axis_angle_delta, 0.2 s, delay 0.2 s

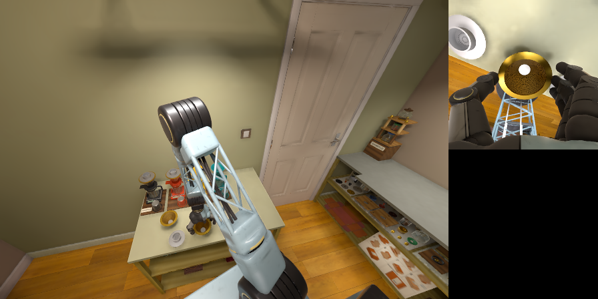R 508 64 95, 1 -1 -100, 16 -99 2, 106, tips 0 -62 177, 30 72 178, 0 68 179, -30 73 178. Base. Camera 18 163 999, 73 -38 -58, -46 -89 0

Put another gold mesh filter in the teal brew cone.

position: 3.7 -3.1 9.1; rotation: -0.70 0.70 -0.09 0.2; gripper: 9.2; thumb: 0.0 0.8 0.0; index: 0.0 0.0 0.0; middle: 0.0 -1.1 0.1; ring: 0.0 0.0 0.0
base: 0.0 0.0 0.0
